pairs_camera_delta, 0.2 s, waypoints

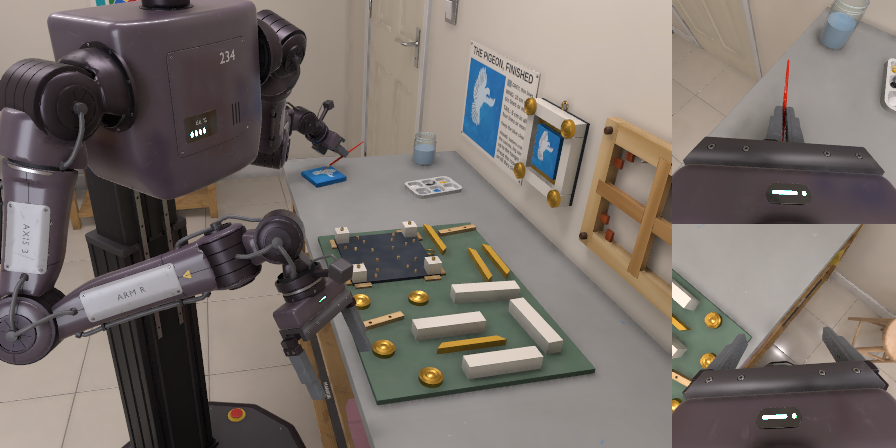R 7 204 846, 40 90 17, -56 39 -73, 110. L 21 -221 1819, 56 34 76, 66 36 -65, 4. Base. Camera 725, 1 -88 -47

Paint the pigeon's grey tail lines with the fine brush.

R: position x=+0 y=+0 z=+0 | L: position x=-7 y=-1 z=-1 rotation rx=+0.2 ry=+0.2 rz=-0.4 grip=+2 | base forward=+0 left=+0 turn_left=+0.0
